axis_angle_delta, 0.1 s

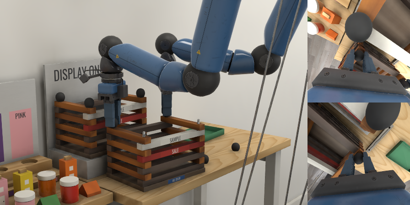R 454 29 977, 0 0 -100, 74 -68 0, 28. L 476 253 978, 0 0 -100, 34 -94 0, 28. Base. Camera -595 1233 1323, 66 -72 -19, -74 -68 -1

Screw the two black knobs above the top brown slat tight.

right position: -0.1 -0.1 0.0; rotation: 0.00 0.00 1.00 9.3; gripper: 3.8
left position: 0.0 0.0 0.0; rotation: 0.00 0.00 1.00 9.3; gripper: 4.3
base: 0.0 0.0 0.0
